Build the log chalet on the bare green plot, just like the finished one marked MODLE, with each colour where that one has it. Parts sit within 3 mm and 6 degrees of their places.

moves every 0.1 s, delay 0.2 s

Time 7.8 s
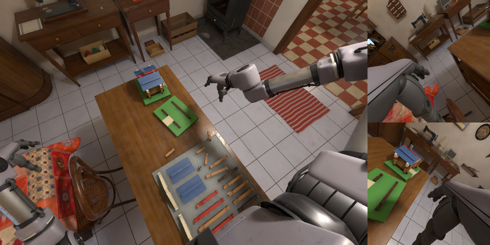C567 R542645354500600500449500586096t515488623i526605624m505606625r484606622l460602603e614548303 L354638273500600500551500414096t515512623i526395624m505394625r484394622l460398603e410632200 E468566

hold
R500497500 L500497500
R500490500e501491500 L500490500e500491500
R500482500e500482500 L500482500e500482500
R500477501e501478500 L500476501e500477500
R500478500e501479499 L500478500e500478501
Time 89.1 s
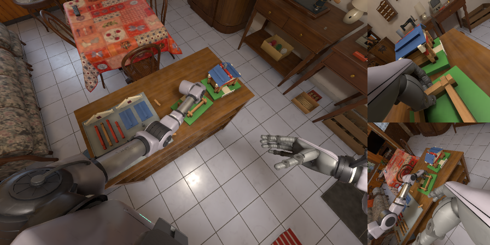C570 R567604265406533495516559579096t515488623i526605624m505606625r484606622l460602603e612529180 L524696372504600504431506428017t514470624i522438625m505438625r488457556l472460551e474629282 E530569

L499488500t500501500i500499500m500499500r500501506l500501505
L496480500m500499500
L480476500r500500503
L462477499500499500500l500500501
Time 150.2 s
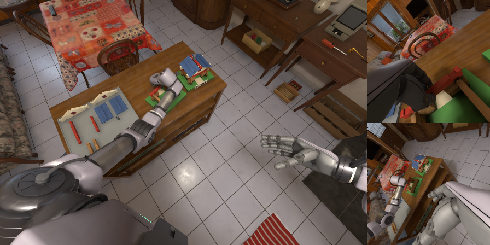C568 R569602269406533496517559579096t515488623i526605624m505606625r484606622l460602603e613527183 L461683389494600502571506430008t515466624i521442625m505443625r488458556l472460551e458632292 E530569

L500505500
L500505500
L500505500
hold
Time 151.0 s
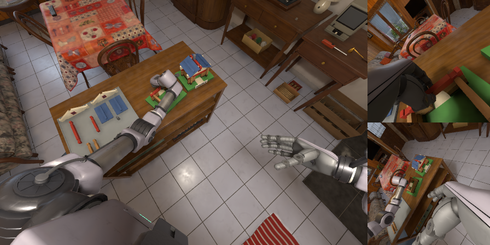C568 R569602269406533496517559579096t515488623i526605624m505606625r484606622l460602603e613527183 L461686389494600502571505430008t515466624i521442625m505443625r488458556l472460551e458631292 E530569

Lm500499500r500501501l500501500
Li500499500
Lt500500499m500499499
Lt500501500i500498500m500498500
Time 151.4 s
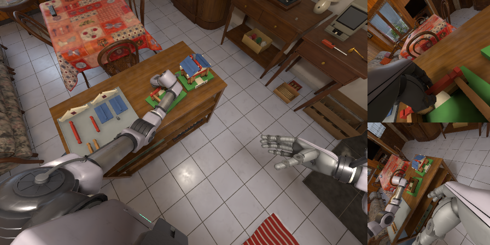C568 R569602269406533496517559579096t515488623i526605624m505606625r484606622l460602603e613527183 L461686389494600502571505430012t515468624i522440625m505441625r488458556l472461551e458631292 E530569

Lt500505500i500495500m500494500r500500501l500500501
L500498500i501495500m500494500r500501505l500501504
L500495500t500502500i500498500m500497500r500501505l500501504
L499487500t500501500i500498500m500498500r500501506l500501505
L496480498t500501501r500501505l500501505
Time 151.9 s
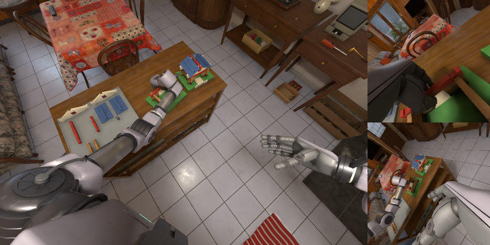C568 R569602269406533496517559579096t515488623i526605624m505606625r484606622l460602603e613527183 L461686389494600502571505430022t515472624i522435625m505435625r488459560l473461553e458631292 E530569

L481477490500497501500
L464480481500494501500i500499500m500499500
L451490474500489500500l500500501
L444500470500484500500
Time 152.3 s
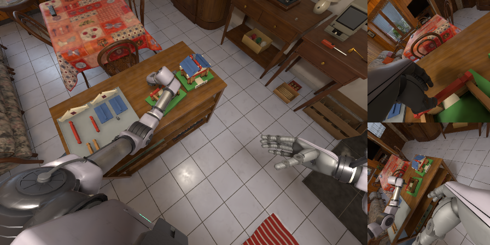C568 R569602269406533496517559579096t515488623i526605624m505606625r484606622l460602603e613527183 L453676384494600502574506433024t515473625i522434625m505434625r489460566l473463559e451636288 E530569

L442506469500481500500
L443508470500481500500
L441509469500481500500
L443509470500482500500
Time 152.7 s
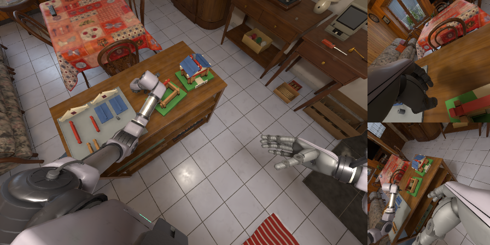C568 R569602269406533496517559579096t515488623i526605624m505606625r484606622l460602603e613527183 L428678371494600501589506455025t515473625i522434625m505434625r489460566l473463559e432642280 E530569

L444508470500481500500
L442508469500481500500
L442508469499481501500
L443508469499481501500
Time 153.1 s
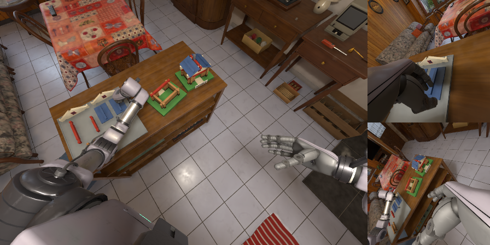C568 R569602269406533496517559579096t515488623i526605624m505606625r484606622l460602603e613527183 L403682357494600500598506482025t515473625i522434625m505434625r489460566l473463559e409640272 E530569

L444508470500482500500
L443508470500482500500
L442507470500481500500
L444507471500481500500
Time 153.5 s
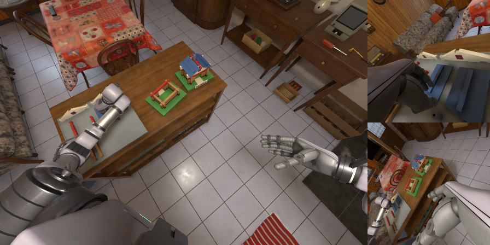C568 R569602269406533496517559579096t515488623i526605624m505606625r484606622l460602603e613527183 L380685344494600499600506507025t515473625i522434625m505434625r489460566l473463559e392633268 E530569

L444508470500481501500
L444508469500482501500
L443508469500482500500
L444507470500482500500
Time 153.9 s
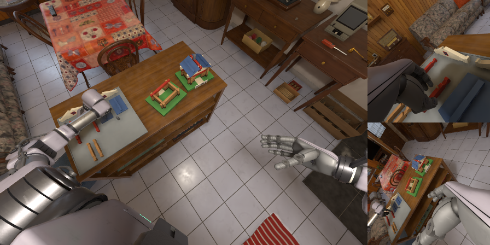C568 R569602269406533496517559579096t515488623i526605624m505606625r484606622l460602603e613527183 L352689329493600497592507538025t515473625i522434625m505434625r489460566l473463559e369611264 E530569

L447507472500485500500
L453508474500489500500
L468508482500494500500
L481509489
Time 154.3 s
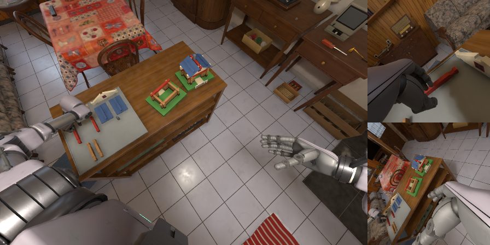C568 R569602269406533496517559579096t515488623i526605624m505606625r484606622l460602603e613527183 L329693316494600497581506558025t515473625i522434625m505434625r489460566l473463559e364601264 E530569

L493506496
hold
L500500500
hold
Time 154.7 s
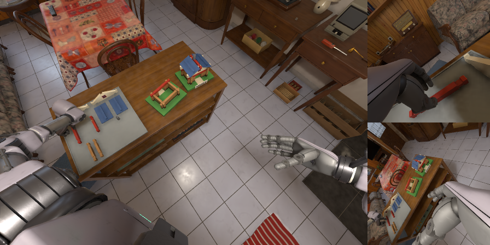C568 R569602269406533496517559579096t515488623i526605624m505606625r484606622l460602603e613527183 L324695313495600496580507559025t515473625i522434625m505434625r489460566l473463559e364603263 E530569

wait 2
L500505500
L500510500
L501514500
L500516501
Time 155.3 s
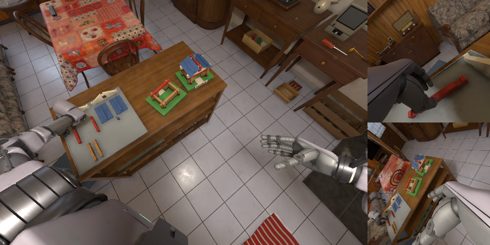C568 R569602269406533496517559579096t515488623i526605624m505606625r484606622l460602603e613527183 L324697313495600496580507559025t515473625i522434625m505434625r489460566l473463559e365604263 E530569

L501513500
L501509500t500497500i500501500m500502500
Lt500494500i500504500m500505500
L500501500t500494500m500505500
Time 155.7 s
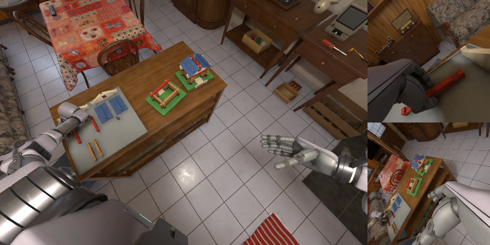C568 R569602269406533496517559579096t515488623i526605624m505606625r484606622l460602603e613527183 L324702313495600496580507559024t515473625i522434625m505434625r489460566l473463559e370613263 E530569

Lt500494500i500504500m500505500
Lt500495500i500504500m500505500
Lt500494500i500504500m500505500
Lt500500499i500505500m500500499
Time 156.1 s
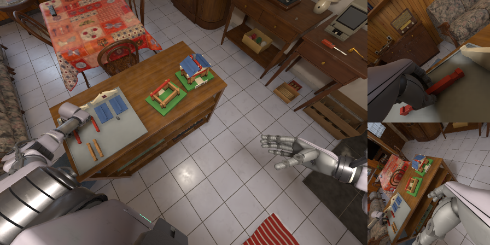C568 R569602269406533496517559579096t515488623i526605624m505606625r484606622l460602603e613527183 L324703313494600496580507559012t515466625i522439625m505440626r489460566l473463559e371615263 E530569

L500500500t501492497i500502499m500504498
L500498500t502481493i499507497m500509496r500499498l500500498
L501489501t503471488i499511495m500513494r500500497
L505479503t503471488i499513495m500514494r500500497l500500497
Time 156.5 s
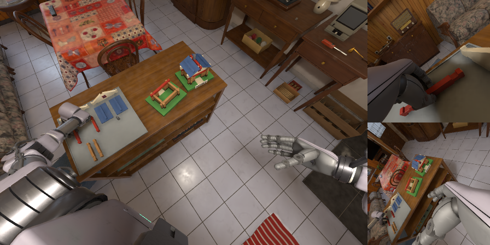C568 R569602269406533496517559579096t515488623i526605624m505606625r484606622l460602603e613527183 L324703313494600496580507559010t515465624i522440625m505441625r489460565l473463559e371614263 E530569

L520473509500502500500m500514493r500500497
L537472514499506500500r500500497l500500498
L551478518499511500500r500500497l500500498
L558484521499515499500r500499497l500500498
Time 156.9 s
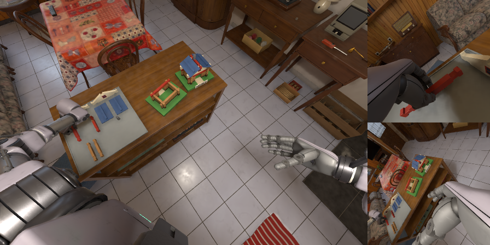C568 R569602269406533496517559579096t515488623i526605624m505606625r484606622l460602603e613527183 L330693316494600497582507557008t515464624i522440625m505441625r489460561l473462556e365604263 E530569

L562488523500517499500
L562490524500517499500i499514495r500499498l500499498
L562491523500516499500
L562490524500517500500r500499498l500499498
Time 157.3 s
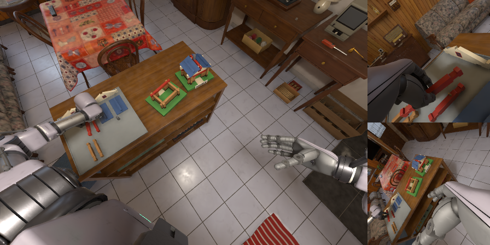C568 R569602269406533496517559579096t515488623i526605624m505606625r484606622l460602603e613527183 L359686327493600497594507534008t515464624i522440625m505441625r488459558l473462554e367607264 E530569

L561490524501518500500
L563491524502518499500
L562491524502518500500r500499500l500499499
L563491524501518500500
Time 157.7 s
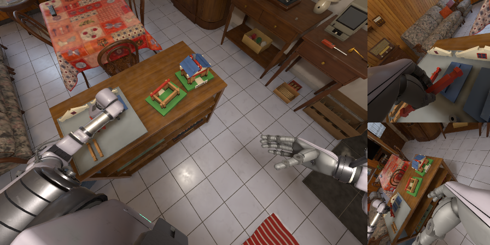C568 R569602269406533496517559579096t515488623i526605624m505606625r484606622l460602603e613527184 L386681338493600500599507508008t515464624i522440625m505441625r488458556l473461552e386630262 E530569

L563490523500517501500
L563490524499516501500
L563491524499516500500
L562490524500516500500
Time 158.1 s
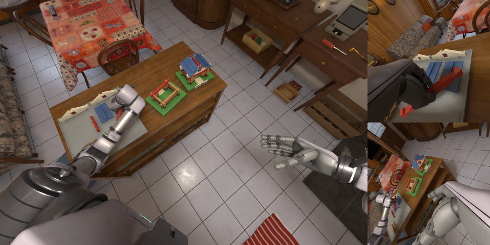C568 R569602269406533496517559579096t515488623i526605624m505606625r484606622l460602603e613527184 L409677347493600502599507486008t515464624i522440625m505441625r488457556l472460551e407642265 E530569

L560490523500516500500
L561490523500517500500
L561490523500517500500
L561491523500517499500
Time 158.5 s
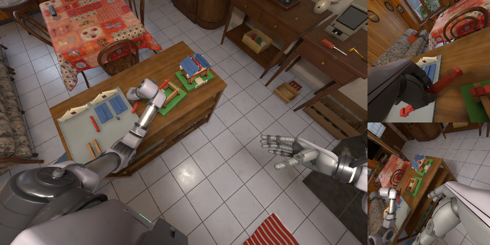C568 R569602269406533496517559579096t515488623i526605624m505606625r484606622l460602603e613527184 L440672359493600503591507459008t515464624i522440625m505441625r488457556l472460551e440646272 E530569

L561493524501517499500
L558499522501515500500
L551514519501512500500
L538527515500507499500
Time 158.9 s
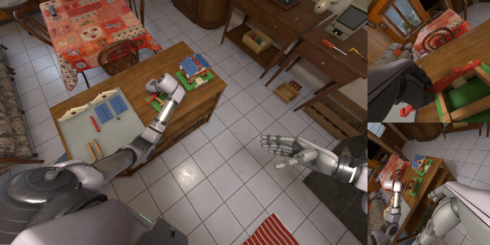C568 R569602269406533496517559579096t515488623i526605624m505606625r484606622l460602603e613527184 L463669369494600504579507439008t515464624i522440625m505441625r488457556l472460551e456642276 E530569

L520529508
L507523503501500499500
L500515499
hold
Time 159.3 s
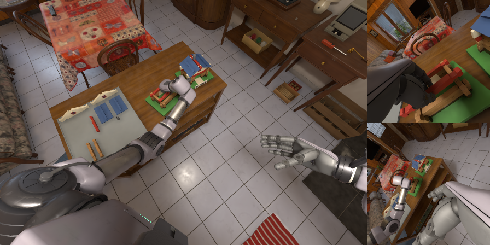C568 R569602269406533496517559579096t515488623i526605624m505606625r484606622l460602603e613527183 L478680374494600504573507432008t515464624i522440625m505441625r488457556l472460551e467637280 E530569

hold
hold
hold
L500502500500501499500
L500504500500503498500
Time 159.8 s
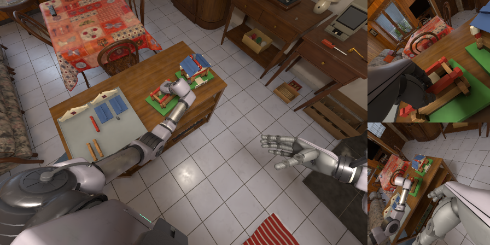C568 R569602269406533496517559579096t515488623i526605624m505606625r484606622l460602603e613527183 L478682374495600505573507433008t515464624i522440625m505441625r488457556l472460551e467637279 E530569

L500506499
L500506499
L501505500
L500505500
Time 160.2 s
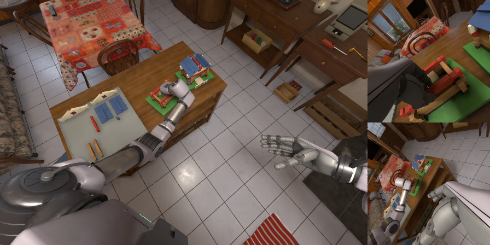C568 R569602269406533496517559579096t515488623i526605624m505606625r484606622l460602603e613527183 L478684374496600505572506431008t515464624i522440625m505441625r488457556l472460551e466638278 E530569

L500505500
L500505500
L500503501
hold
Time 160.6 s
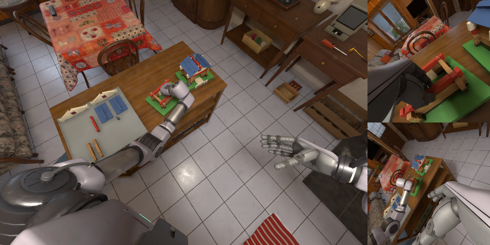C568 R569602269406533496517559579096t515488623i526605624m505606625r484606622l460602603e613527183 L478686374496600505572506431008t515464624i522440625m505441625r488457556l472460551e466638278 E530569

hold
Lt504474489m500513494l500499500
Lt502487496i499506498m500506498
Lt499500500i500499500m500501500l500501500
Lt500501500m500499500l500501500
Li500499500
Lt500500499m500499500
Lt500501500i500499500m500499500
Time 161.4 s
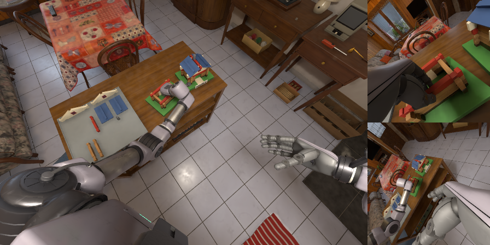C568 R569602269406533496517559579096t515488623i526605624m505606625r484606622l460602603e613527183 L478686374496600505572506431012t515466625i522439625m505440626r488457556l472461551e466638278 E530569

Lt500505500i501495500m500495500r500501501l500500501
Lt500507500i501494500r500502505l500501504
L500498500t500504500i500497500r500501505l500501504
L500495500r500501505l500501505
L500488499i500501500r500501505l500501505
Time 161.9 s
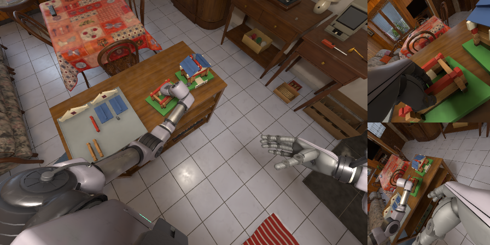C568 R569602269406533496517559579096t515488623i526605624m505606625r484606622l460602603e613527183 L478686374496600505572506431023t515472625i522433625m505435626r488459559l473461554e466638278 E530569

L496481498500501500500i500501500r500501504
L482477495500507500500
L467479491500515500500r500500501
L459489490499526501500
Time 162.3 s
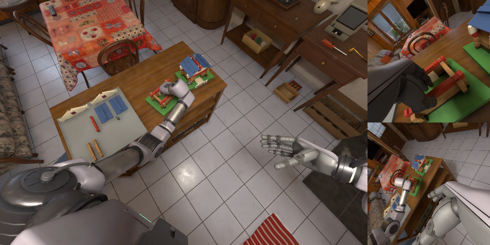C568 R569602269406533496517559579096t515488623i526605624m505606625r484606622l460602603e613527183 L476680373497600505570506429023t515472625i522434625m505434626r489460565l473462559e463640276 E530569

L458497492500535501500
L459502493500538500500
L460504492500540500500
L460504491501540500500
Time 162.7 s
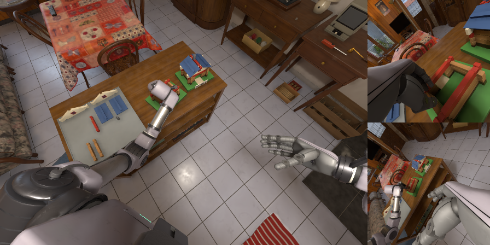C568 R569602269406533496517559579096t515488623i526605624m505606625r484606622l460602603e613527183 L461676370498600506541506409023t515472625i522434625m505434626r489460566l473462559e445647269 E530569

L458505487500540500500
L457506484500539499500
L459506483500538499500
L461505481499535499500
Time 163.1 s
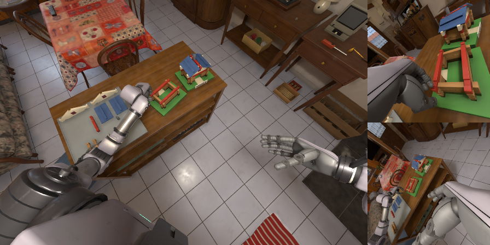C568 R569602269406533496517559579096t515488623i526605624m505606625r484606622l460602603e613527183 L441678364501600506474506404023t515472625i522434625m505434626r489460566l473462559e395636263 E530569

L463504481499531499500
L466505481500526499500
L471504483500521499500
L474504484499518499500
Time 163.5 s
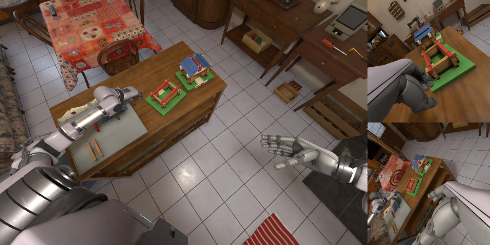C568 R569602269406533496517559579096t515488623i526605624m505606625r484606622l460602603e613527183 L425680355504600505430506429023t515472625i522434625m505434626r489460566l473462559e368607268 E530569

L477504486499515500500
L477505484499515500500
L475506482498516499500
L472510480499515499500
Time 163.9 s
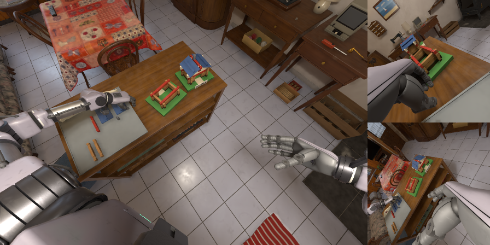C568 R569602269406533496517559579096t515488623i526605624m505606625r484606622l460602603e613527183 L415683347506600503413507451023t515472625i522434625m505434626r489460566l473462559e364587276 E530569

L470515478500512499500
L476516484500506500500
L486516492501501501500
L495510497
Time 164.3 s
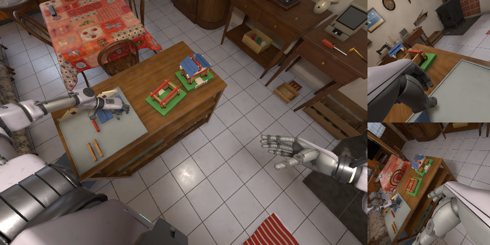C568 R569602269406533496517559579096t515488623i526605624m505606625r484606622l460602603e613527183 L405687339508600502406508468023t515472625i522434625m505434626r489460566l473462559e363584277 E530569

L498503499
hold
hold
B499500501
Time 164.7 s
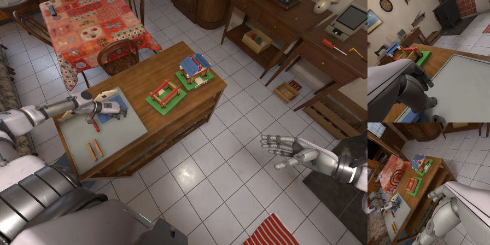C568 R569602269406533496517559579096t515488623i526605624m505606625r484606622l460602603e613527183 L401691336507600502405507469023t515472625i522434625m505434626r489460566l473462559e363588274 E530569

B497497510
B492493526
B487489543
B482485555
